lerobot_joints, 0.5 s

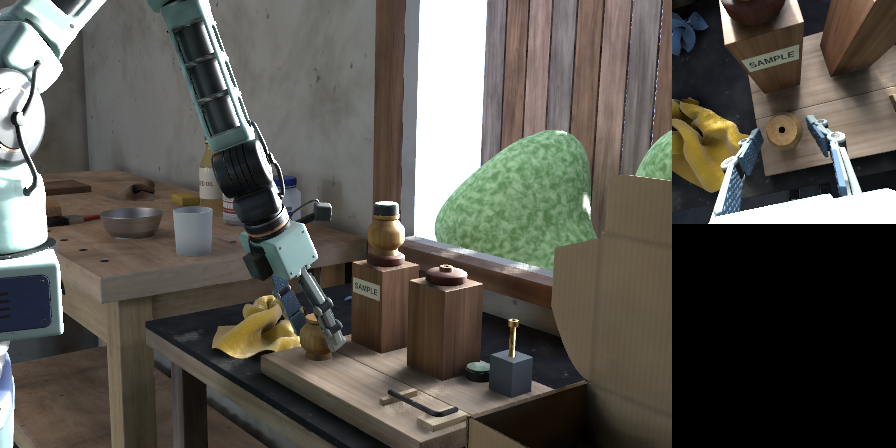R joints -44 44 -32 133 -42 -26 -127, 475 114 871, 43 11 -90, 25 -97 0, 76. Torso joints 428. Base. Camera 37 -978 1260, 39 90 -19, 92 -39 1
{"j1.pos": -44.0, "j2.pos": 44.1, "j3.pos": -32.0, "j4.pos": 133.2, "j5.pos": -41.7, "j6.pos": -25.9, "j7.pos": -126.7, "grip.pos": 55, "t1.pos": 427.7, "forward.pos": 0.0, "left.pos": 0.0, "turn_left.pos": 0.0}

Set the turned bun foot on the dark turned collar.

{"j1.pos": -43.7, "j2.pos": 45.5, "j3.pos": -31.6, "j4.pos": 132.3, "j5.pos": -41.3, "j6.pos": -26.2, "j7.pos": -126.5, "grip.pos": 55, "t1.pos": 427.8, "forward.pos": -0.2, "left.pos": 0.0, "turn_left.pos": 0.0}
